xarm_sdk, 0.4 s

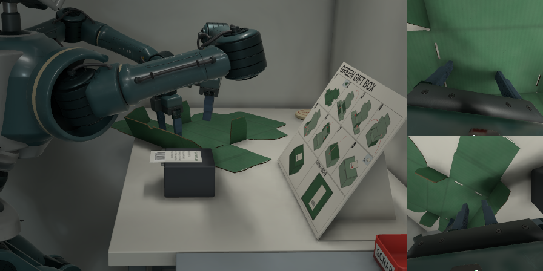R 469 -142 121, 9 20 -98, -76 -63 -19, 30. L 498 42 16, 11 -3 -99, -26 -97 0, 97. Base. Camera -475 -1098 487, 66 68 -30, 72 -69 2
right.set_servo_cartesian([469.2, -142.0, 121.1, -168.7, 5.4, -49.3])
right.set_gripper_position(235)
left.set_servo_cartesian([497.7, 42.0, 15.6, -180.0, -6.4, -14.8])
left.set_gripper_position(748)
base.move(0.0, 0.0, 0.0)

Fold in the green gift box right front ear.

right.set_servo_cartesian([373.5, -157.7, 107.0, -174.1, 6.6, -81.8])
right.set_gripper_position(258)
left.set_servo_cartesian([498.3, 43.0, -3.2, -179.6, -6.1, -14.8])
left.set_gripper_position(755)
